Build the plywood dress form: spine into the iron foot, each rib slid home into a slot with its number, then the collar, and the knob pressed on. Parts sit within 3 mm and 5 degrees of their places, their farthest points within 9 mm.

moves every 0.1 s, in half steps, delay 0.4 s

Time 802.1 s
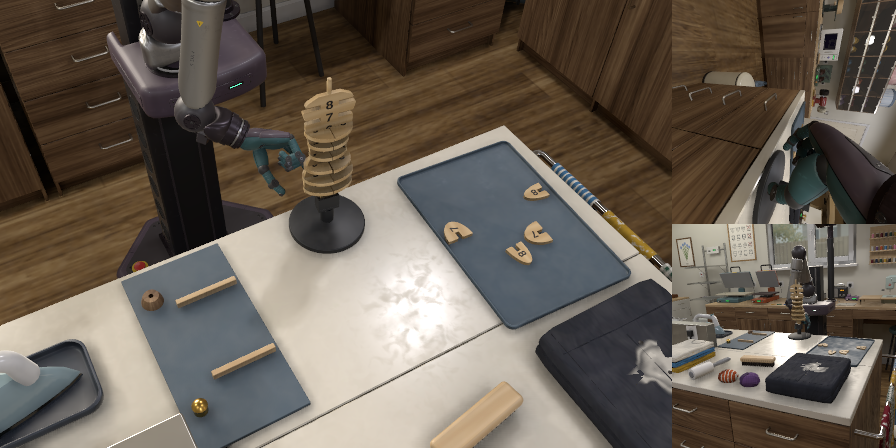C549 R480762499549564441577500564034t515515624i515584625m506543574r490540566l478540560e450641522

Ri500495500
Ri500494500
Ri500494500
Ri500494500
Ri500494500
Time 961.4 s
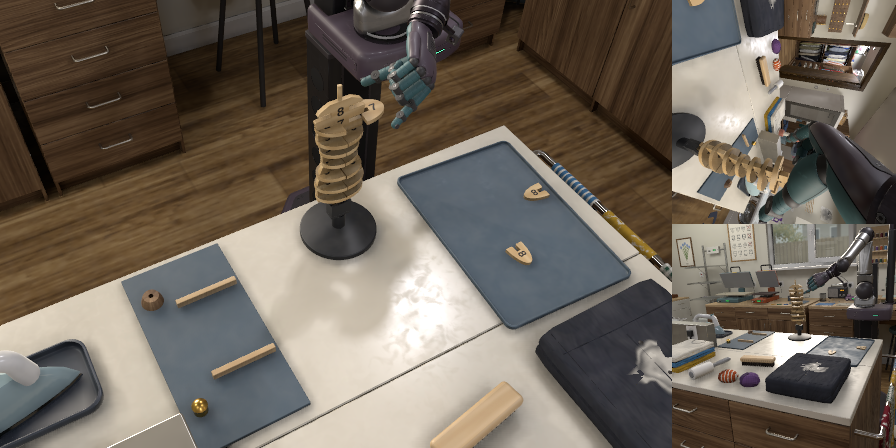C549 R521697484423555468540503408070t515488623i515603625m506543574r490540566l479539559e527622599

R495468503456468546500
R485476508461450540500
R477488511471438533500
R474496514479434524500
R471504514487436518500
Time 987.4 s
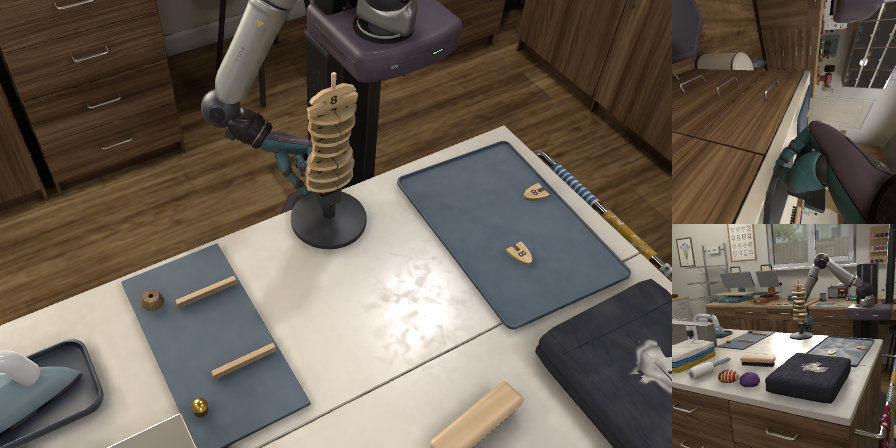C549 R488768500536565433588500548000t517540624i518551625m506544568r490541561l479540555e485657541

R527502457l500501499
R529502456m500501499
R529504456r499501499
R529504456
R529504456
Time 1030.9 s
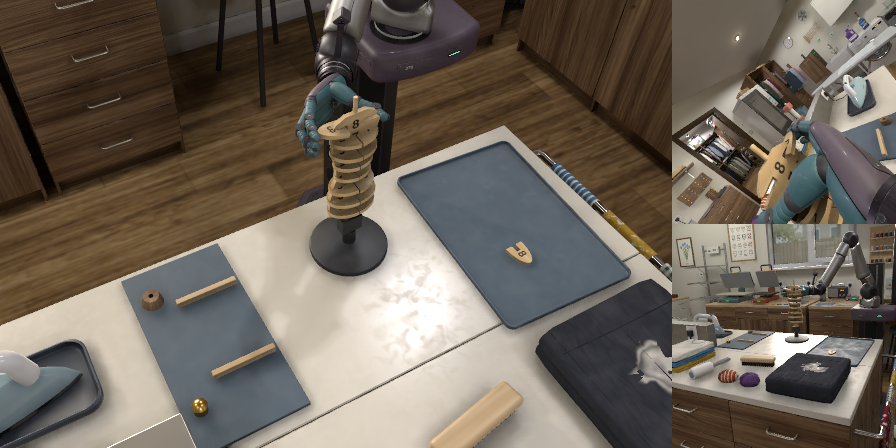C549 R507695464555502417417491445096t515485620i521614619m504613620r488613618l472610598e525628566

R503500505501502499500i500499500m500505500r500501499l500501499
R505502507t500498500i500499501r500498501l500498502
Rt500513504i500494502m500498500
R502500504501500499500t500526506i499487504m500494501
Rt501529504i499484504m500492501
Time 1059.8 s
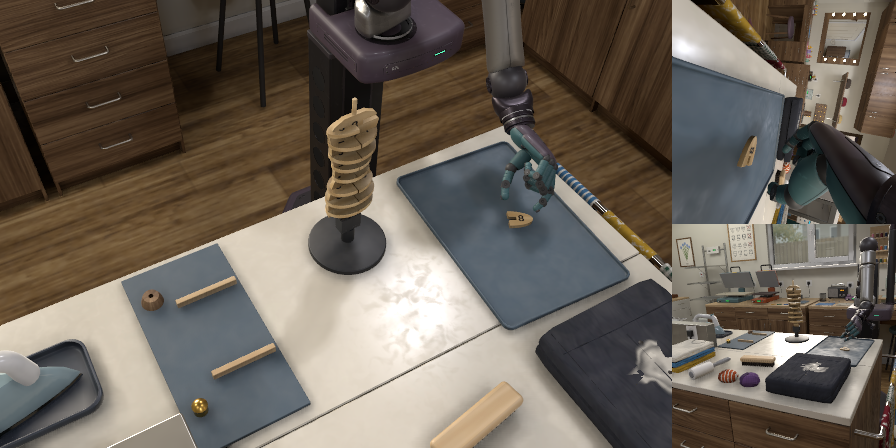C549 R590755481457558431583496445031t515515624i515579625m506544574r490540566l478539560e568641557

R501518496506578500500
R500524497506570500500
R497528497506558500500
R499530499504542501500
R497528500503526500500
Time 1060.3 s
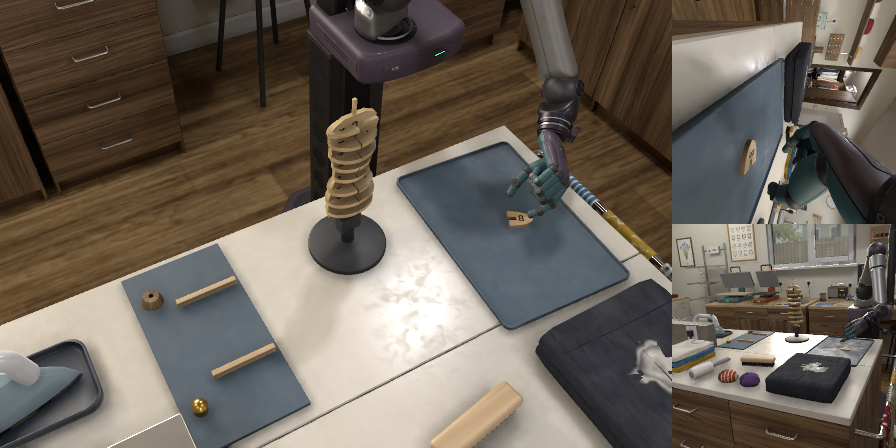C549 R591756481427558463543496410031t515515624i515579625m506544574r490540566l478539560e580650557

hold
hold
R497502500500502500500
hold
hold
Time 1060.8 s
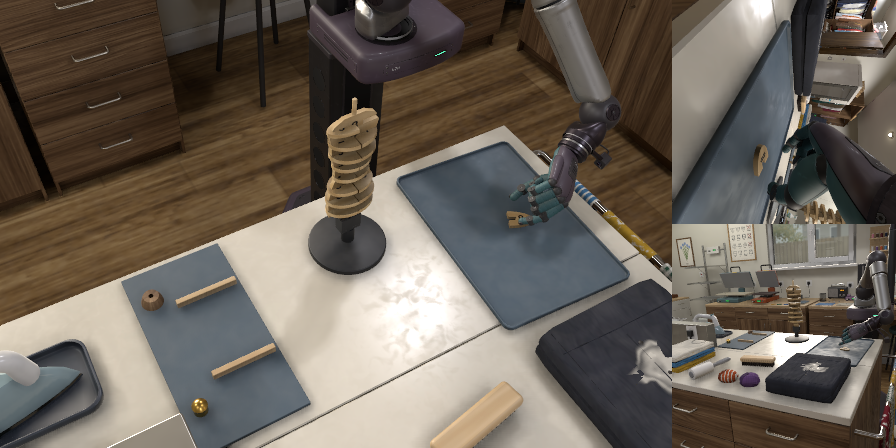C549 R591761481419558493508499400031t515515624i515579625m506544574r490540566l478539560e585661549

hold
hold
R497504500500502500500
R497512500
R497522500500504500500
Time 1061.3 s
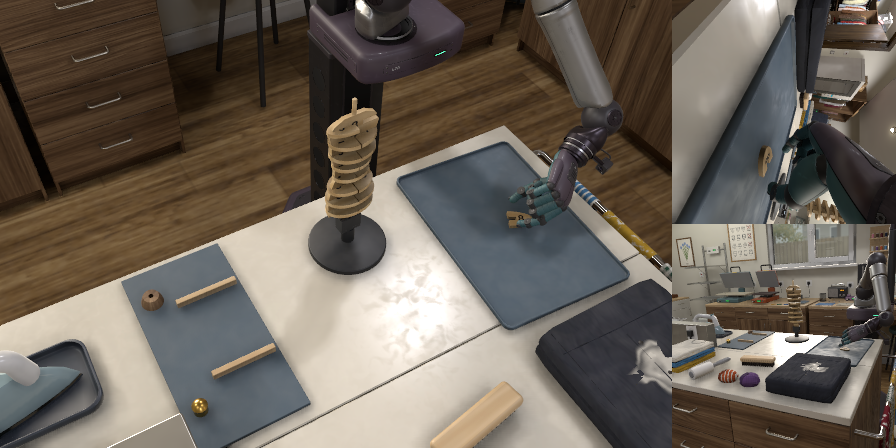C549 R591762481419558495505499400031t515515624i515579625m506544574r490540566l478539560e585662548

R496530499501504499500
R496530499501504499500
R496526499501504499500
R497516500
hold
hold
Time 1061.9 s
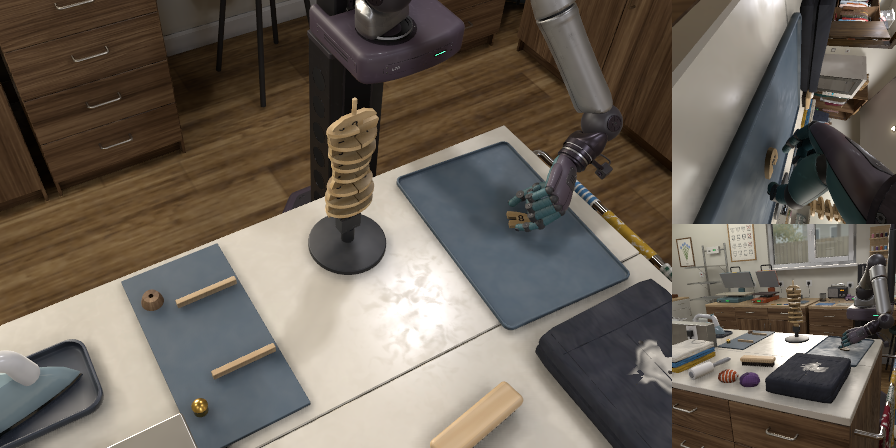C549 R591765481419558497503499400031t515515624i515579625m506544574r490540566l478539560e586664547

Rt502505500i501495500
hold
Rt502505500
Rt502504500i501495500
Rt502504500
Rt502504500i501495500
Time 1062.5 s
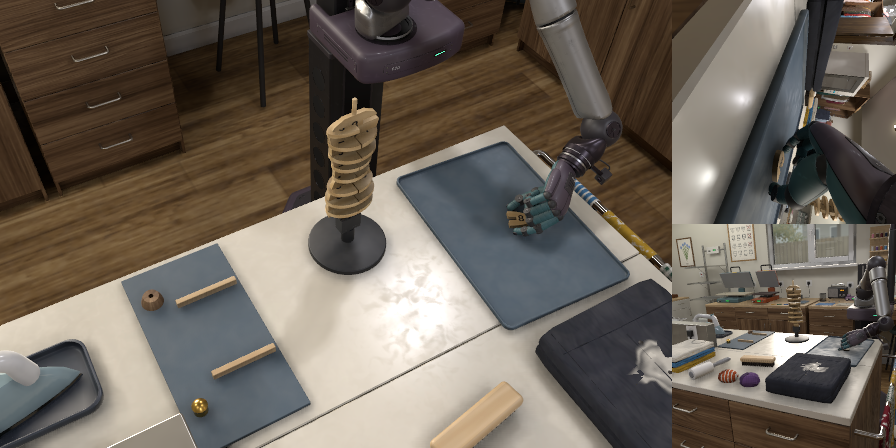C549 R591768481419559499502500400030t513516624i514579625m506544574r490540566l478539560e587667546

Rt502504500i501500500
Rt502504500
Rt502504500
Rt502502500i501496500l501500499
Rt503506499i502491499m500500498r500500498l501500498
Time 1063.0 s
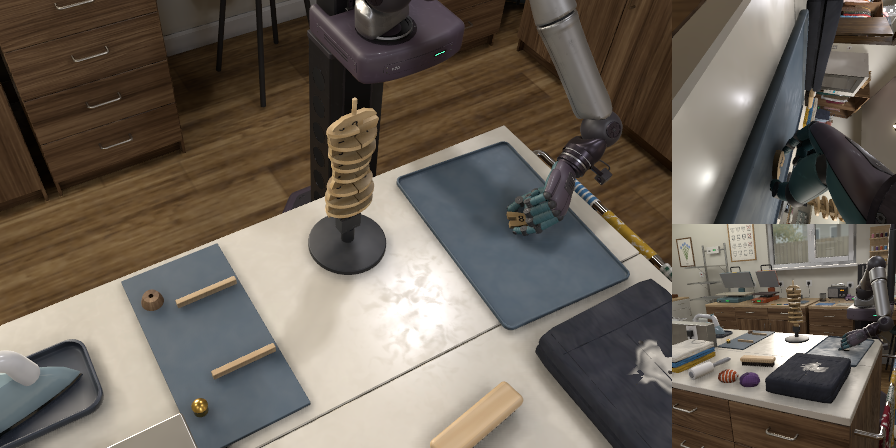C549 R591768481419558498502500400025t513520624i514576625m506543574r490540566l478539560e587667546

Rt503511498i502487499m500500497r500500497l501500497
Ri502487498m500500497r500500497
R497504503t502509498i502488498m500500497r500500497l501500497
Rt502510498m500500497r500500497
Rm500500497r500500497l500500498
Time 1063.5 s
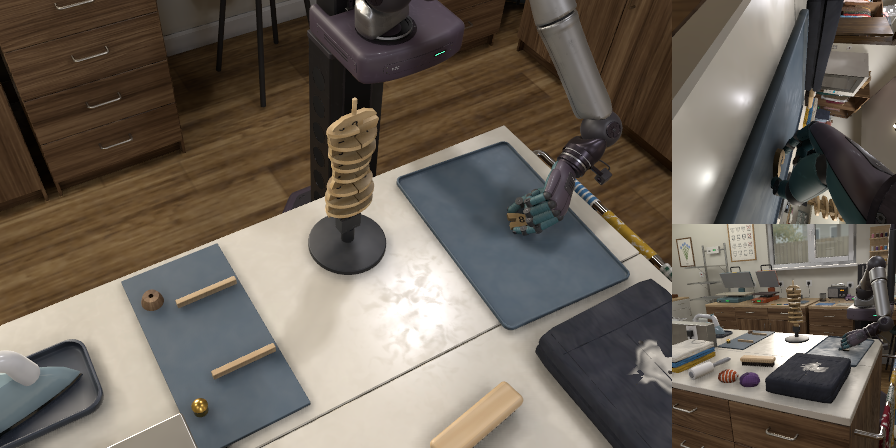C549 R591768481419558498502500400020t513524624i514574625m506543573r490540565l479539559e587667546

Rm500500497r500500497l500500498
hold
Rm500500497r500501497l500501498
R497502503
R497494503
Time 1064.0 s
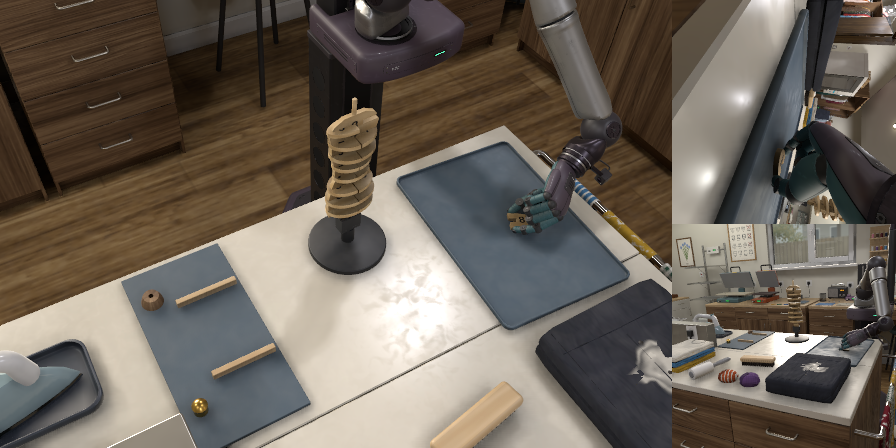C549 R591768481419558498502499400018t513526624i514573625m506543568r490540561l479539555e587667546

R497484503m500501498r500501499l500501499
R497462506500496500500
R499436507500492500500t501508499i501490499m500501499r500501499l500501499
R501406517499484501500t501505499i501494499r499501499
R504380528500474503500t501504499i501495499m500500502r500501501l501500501e461406559
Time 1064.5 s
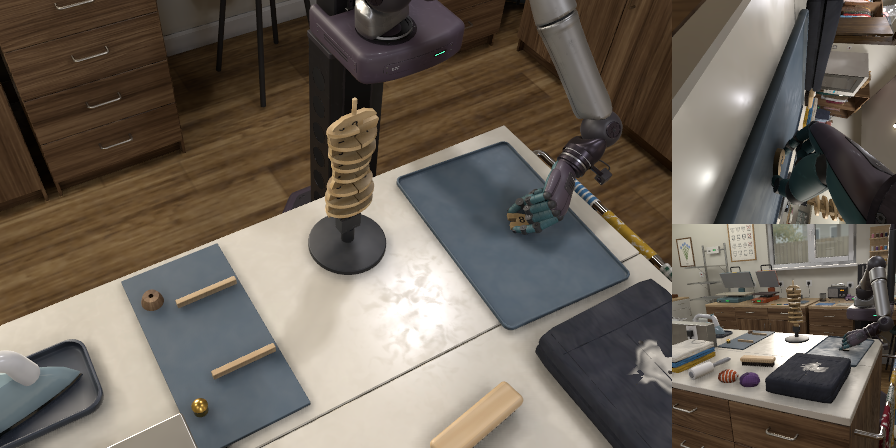C549 R591768481419559499502500400018t514526624i514573625m506544564r490541557l479540552e587667546

R506360538499466504500m500500503
R505348545499462504500t500505499r500500502l501499502
R505344548499462504500m500500502
R505342548502462504500
R505342548502464504500
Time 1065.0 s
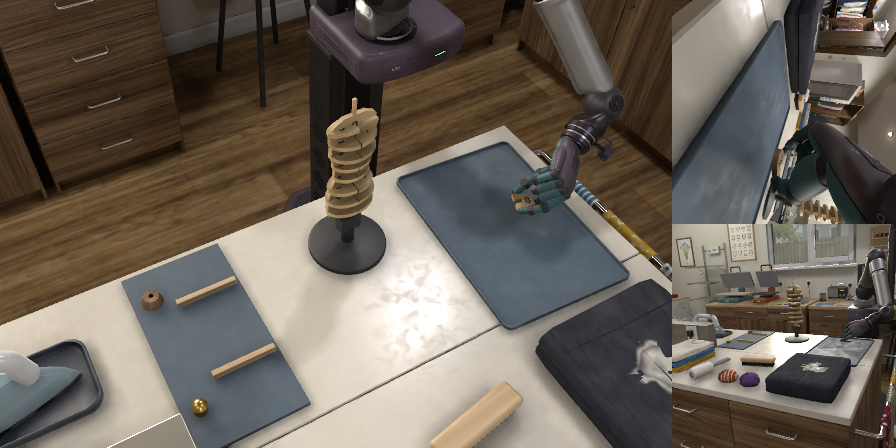C549 R592753483419558491511500401019t515524624i515573625m506545564r490542557l479541552e583657551

R505342548502466504500
R505344548503470503500
R505348545503474503500
R504366541504478501500
R502386534504484501500
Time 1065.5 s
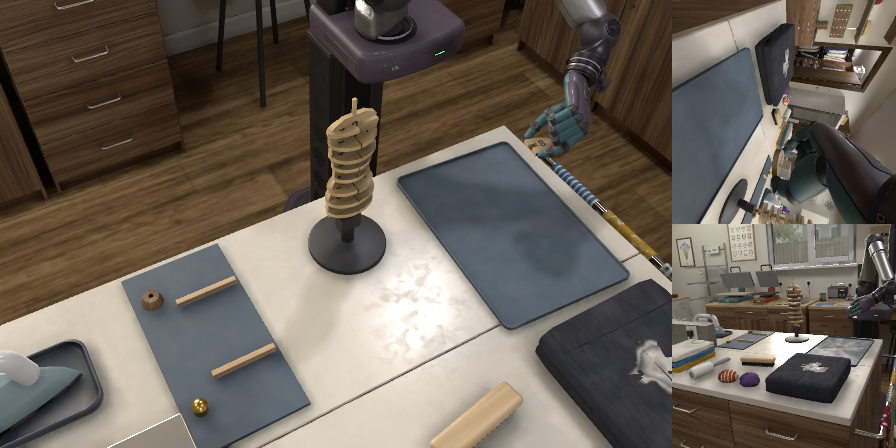C549 R593724491422556471535500406019t514524624i515573625m506545566r490542559l479541553e567636567

R501414525503488500500
R501440517
R499466510
hold
hold
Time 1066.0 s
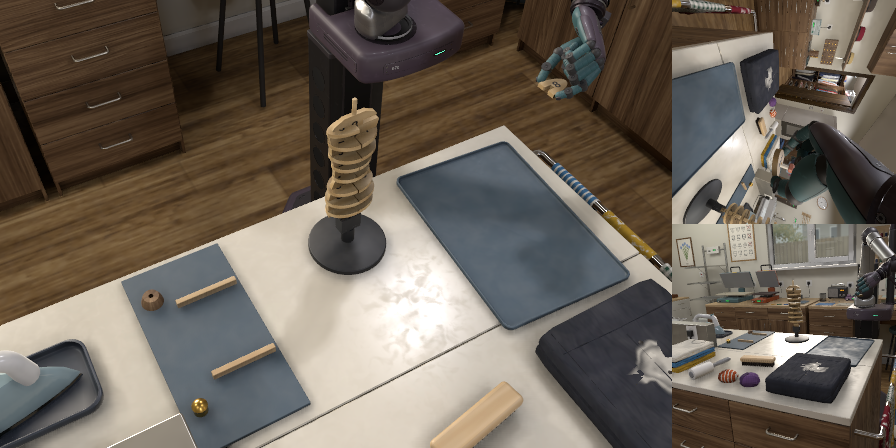C549 R595697499427556460550503413019t514524624i515573625m506545566r490542559l479541553e549625580

hold
hold
hold
hold
hold
R494498500
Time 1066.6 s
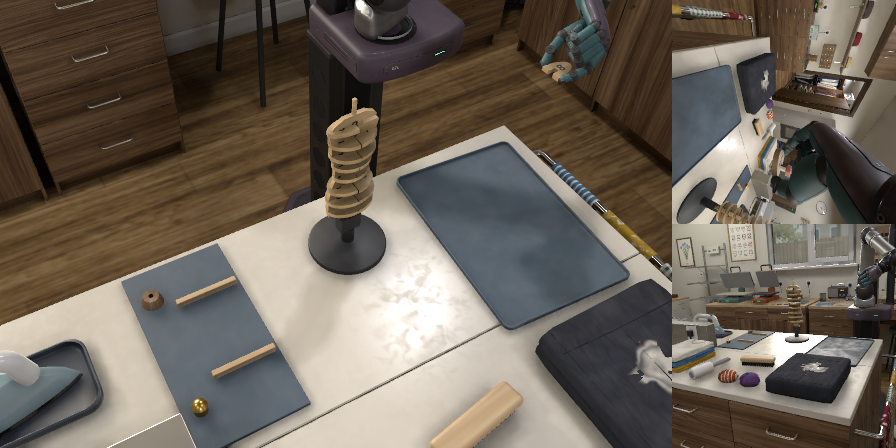C549 R596692500428556459552503414019t514524624i515573625m506545566r490542559l479541553e545624583

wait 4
B500498500
R497500500 B498490500
B496477500
B494464501
B492454501
B491446501
B490439501
B489435501
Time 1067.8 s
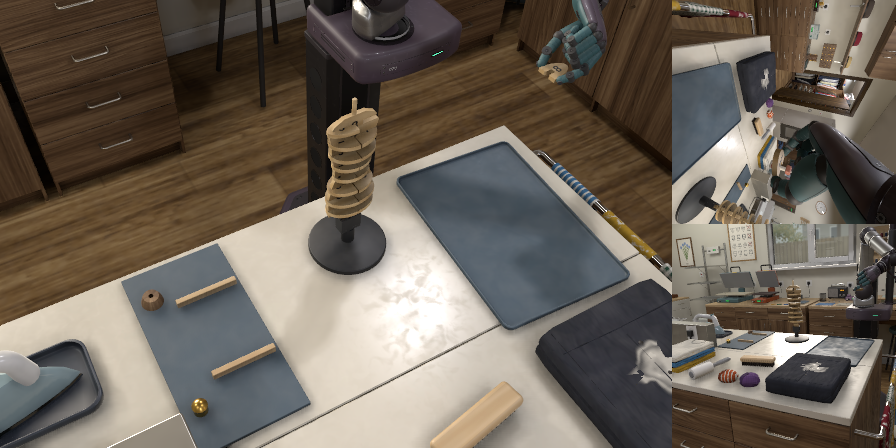C549 R592692499428556459552503414019t514524624i515573625m506545566r490542559l479541553e541624582

B489433501
B489433501
B489436501
B490441501
B491448501
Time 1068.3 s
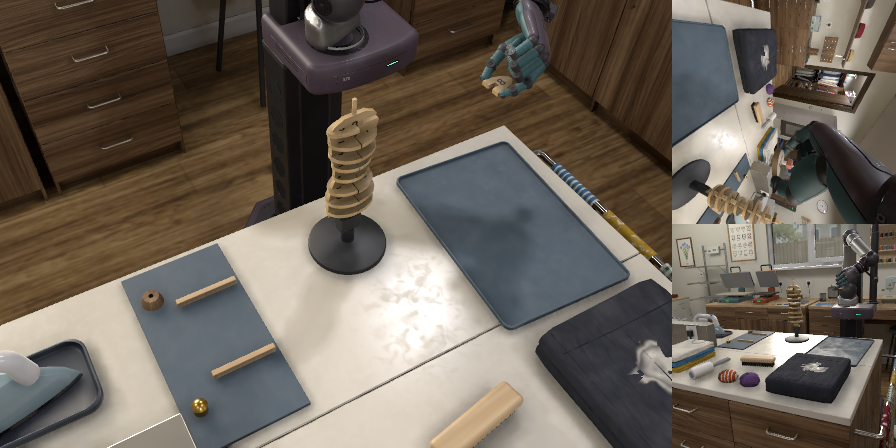C549 R565692489428556459552503415019t514524624i515573625m506545566r490542559l479541553e514624572

B493457501
B494468500
B497480500
hold
hold
